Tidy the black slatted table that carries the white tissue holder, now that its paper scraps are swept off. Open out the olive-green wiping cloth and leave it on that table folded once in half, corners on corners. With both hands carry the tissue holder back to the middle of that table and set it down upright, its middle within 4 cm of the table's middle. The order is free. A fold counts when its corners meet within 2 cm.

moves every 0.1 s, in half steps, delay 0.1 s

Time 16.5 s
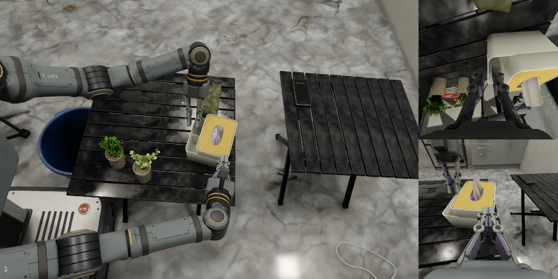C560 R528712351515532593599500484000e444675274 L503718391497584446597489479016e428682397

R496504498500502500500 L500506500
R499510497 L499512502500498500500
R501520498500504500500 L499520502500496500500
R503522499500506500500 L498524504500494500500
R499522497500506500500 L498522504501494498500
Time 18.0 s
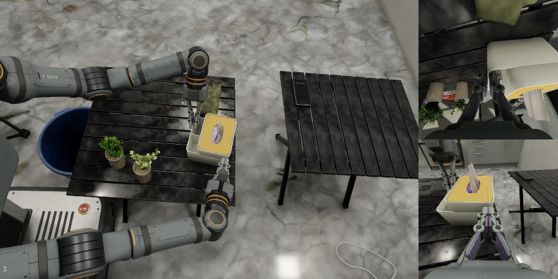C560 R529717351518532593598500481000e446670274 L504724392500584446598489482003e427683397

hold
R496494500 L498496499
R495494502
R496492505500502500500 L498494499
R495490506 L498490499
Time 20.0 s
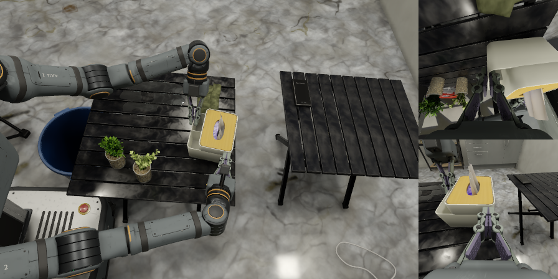C560 R530711353519532593598500480000e443675276 L503718392500584446598490483002e427682398

R474490512504490500500 L470490503
R455486514507480499500 L453486506499506497500
R443480512507472499500 L441480507498508499500
R432472511509466500500 L432470507
R430462510509464500500 L432460507498508499500
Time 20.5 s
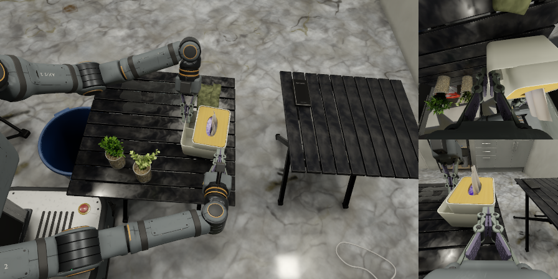C560 R522708356506529596600500493000e443675276 L495715394499584446598489482003e418685404

R430452510509462500500 L432450507498508499500
R432442511509462500500 L436442509498510499500
R437434511509462500500 L440434509
R439428510508464502500 L444428506
R445424509508466502500 L448424506500508500500
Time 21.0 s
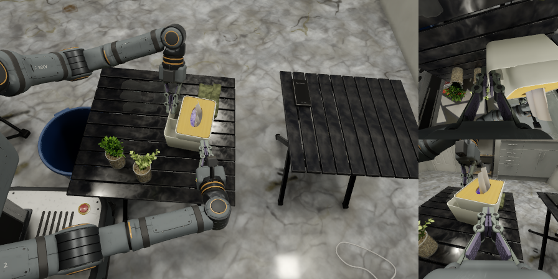C560 R510698358481523595598500519000e444671277 L482704396498584446597489480003e406680416

R447420508508468502500 L452420503
R452418508508470502500 L454418504500508500500
R452416508506472501500 L456416503
R454414508505474503500 L458416504500508500500
R454414507505474503500 L461416503
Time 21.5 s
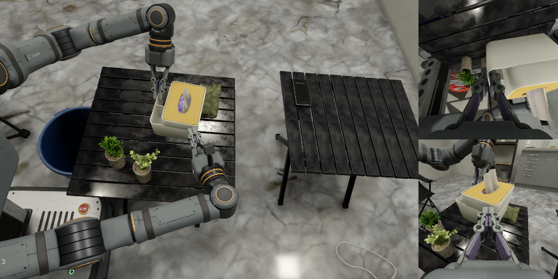C560 R501682359462519590592500539000e446665279 L473688397497584446597489478004e399668426

R459418507505476503500 L463420502
R463424507505478503500 L466426501
R469438505504484502500 L471438499
R476452504504488502500 L479454498
R483470503 L486472497
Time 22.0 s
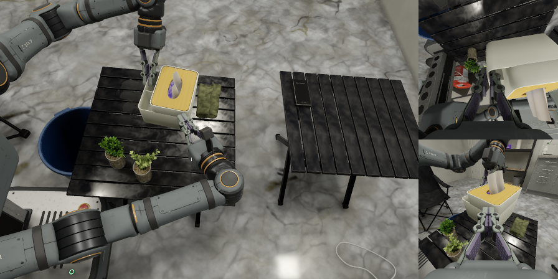C560 R495668360449516585586500551000e448658281 L467674398496584446597490477004e395657431

hold
hold
hold
L495498496499504497500
hold
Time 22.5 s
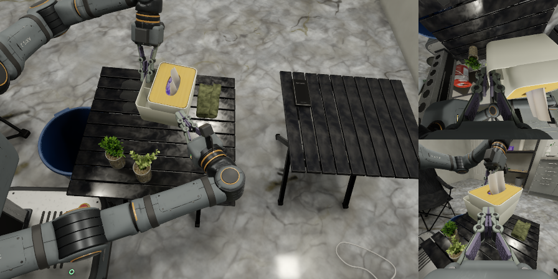C560 R495667360448516584585500553000e448657281 L467672398496584446597490476004e394656431

hold
L497498496501504498500
hold
hold
hold
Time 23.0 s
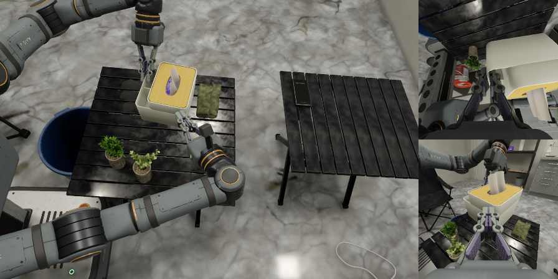C560 R495667360448516584585500553000e448657281 L467673398496584446597489476004e394656431

R492500503 L495500496
R492506503e499508502 L495508496e509522495
R492518503e501518503 L495520496e509536495
R495532502e501532503 L497534496e510552494
R494546504e501542503 L497548496e509562495
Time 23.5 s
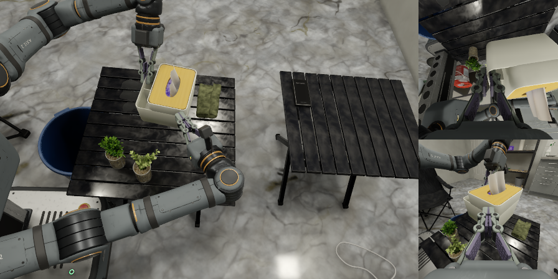C560 R495670360448516584585500553000e448660281 L467676398496584446597489476004e394659431

R494556504e501550503 L497558496e506566496
R495568502e502552501 L495568496e501566498
R495566502e502552501 L495568496e501566498
R495562502e501554503 L495562496e504568495
R494558504e501554503 L497558496e506570496
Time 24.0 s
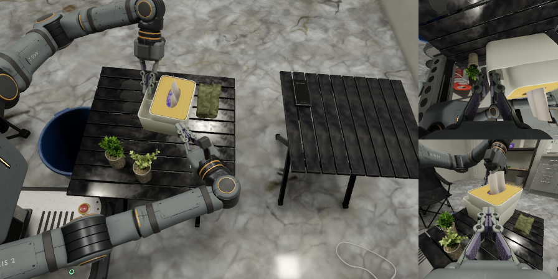C560 R495683360448515584585500553000e449672281 L467689398496584446597490476004e393670432

R492554503e499554502 L497556496e509570495
R492552503e499552502 L497554496e507568495
R494550504e499550502 L497552496e507566495
R494550504e501550503 L495552496e506566496
R494554504e501552503 L495556496e506568496
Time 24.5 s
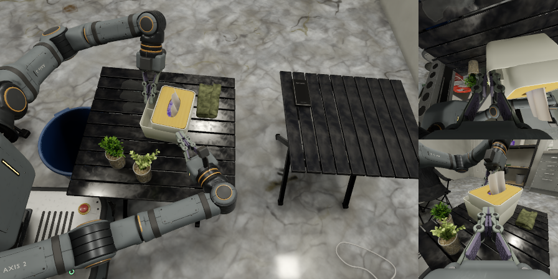C560 R495695360448515584585500552000e449684281 L467701398496584446597490476004e393682432

R494554504e501554503 L497554496e507570495
R494554504e499554502 L497556496e509570495
R494552504e499554502 L497554496e509570495
R495554502e499554502 L497556496e506568496
R494554504e499554502 L497556496e506568496
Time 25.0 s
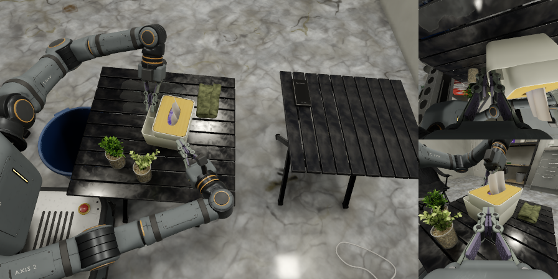C560 R495707360448515584585500552000e449696281 L467713398496584446597489476004e393695432

R494552504e499554502 L497552496e509568495
R494544504e498554504 L497544496e512570495
R494532504e498546504 L495532496e514562494
R495518502 L497520496e512544495
L497508496
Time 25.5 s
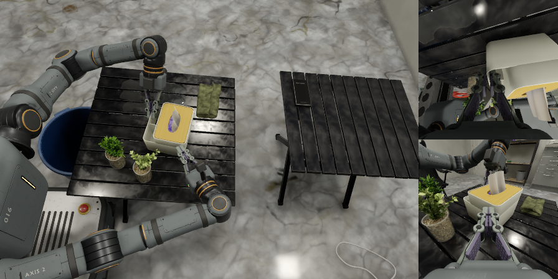C560 R495716360448515584585501552000e449707281 L467722398496584446597490476004e394706431

hold
hold
hold
hold
R494498504 L496498498
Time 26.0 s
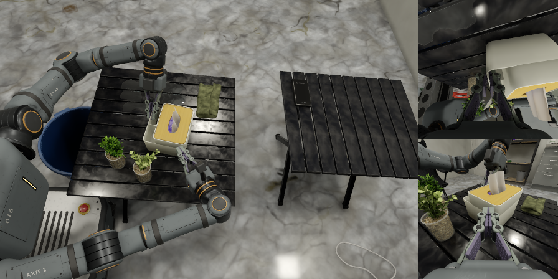C560 R495717360448515584585500553000e449707281 L467722398496584446597489476004e394706431

R492498503 L495498502
L493498505
R493500501 L491500509
L489500513
R496502498 L487502514
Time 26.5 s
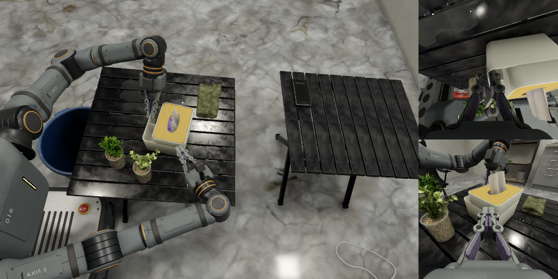C560 R494717360448515584585500553000e448708282 L466723400496584446596489476003e392703432

R496504498 L489500513
R496504498 L491500509
L494500508
L495502506
hold
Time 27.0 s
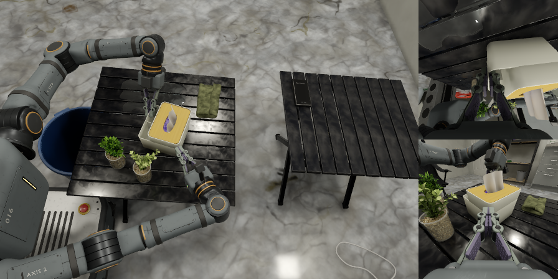C560 R494718360448515584585500553000e448709282 L465724402495584446596489474002e389696434

L496500503
hold
hold
hold
L497498505
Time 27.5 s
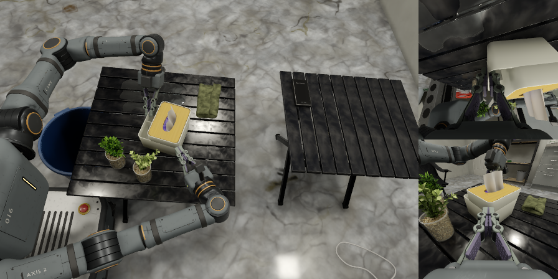C560 R494718360448515584585500553000e448709282 L464724402495584446596489475002e388694434

L497498512500500500511
hold
hold
L497498501
hold
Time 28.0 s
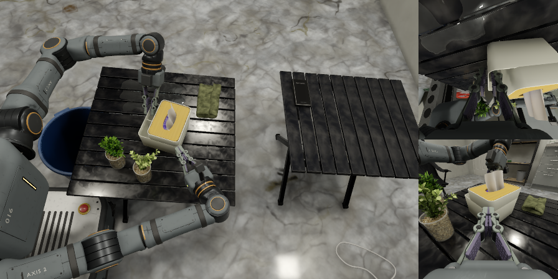C560 R494718360448515584585500553000e448709282 L464724404495584446596489474017e388694434

hold
hold
hold
R496494498 L496494498e500496500
R496480498e502478501 L496480498e500484500
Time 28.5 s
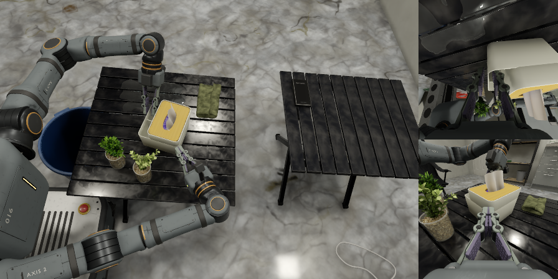C560 R494718360448515584585500553000e448709282 L464724404495584446596489475017e388694434

R496462498e502460501 L496462498e500468500
R496444498e502446501 L496446498e503460499
R496438498e502442501 L496440498e505456498
R496444498e500442500 L498444499e503452499
R496458498e501450498 L498458499e500456500
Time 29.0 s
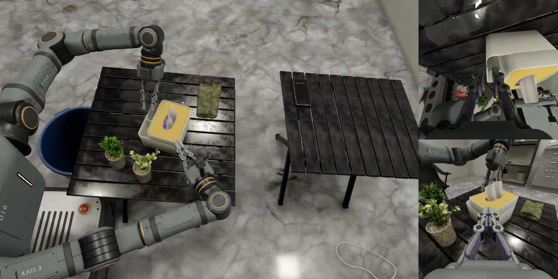C560 R494708360448515584585500553000e448700282 L464714404495584446596489475017e388686434

Re503468499 Le498472499
hold
hold
hold
hold
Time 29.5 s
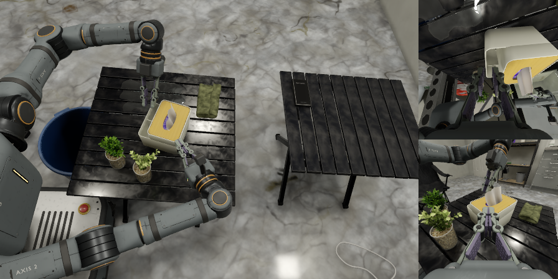C560 R494706360448515584585500553000e448696282 L465712404495584446596489475017e388682434

R500496491 L497498510503502499500
R504496482501500498510 L498500523504506495500
R511498468500504500509 L503500548507512490500
R518498460500510500515 L510502567510516485504
R524498451500518500500 L527502582512516475500
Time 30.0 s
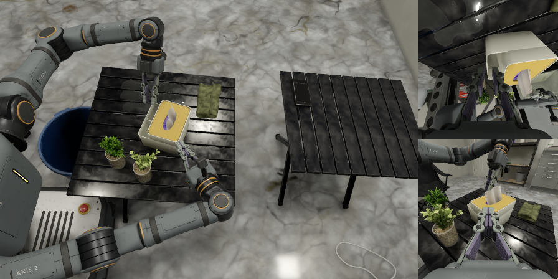C560 R496705356450516585586500551006e448698280 L465712411496586449594486469017e389685434

R531496451500526500517 L546504589516516468506
R535496450500532500500 L565502594518516458500
R537496451500536500516 L580502595520516450504
R537496451500538500500 L589504597524518447500
R537496451500538500505 L593506597528520447500
